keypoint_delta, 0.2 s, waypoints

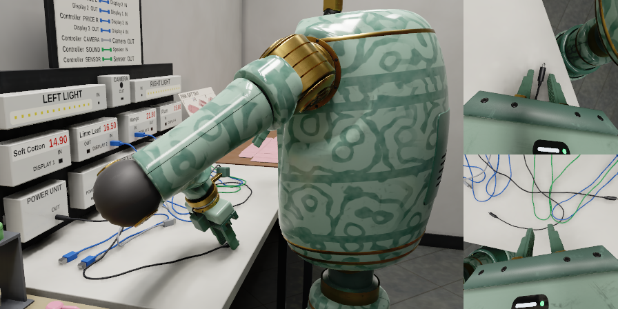R 80 267 1384, -52 85 -4, -9 -1 100, 28. L -8 409 948, 38 87 33, 67 -1 -75, 29. Base. Camera 425, 0 22 98, 100 0 0

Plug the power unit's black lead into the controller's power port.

R500500500 L500500499481501522519500479 B500500500
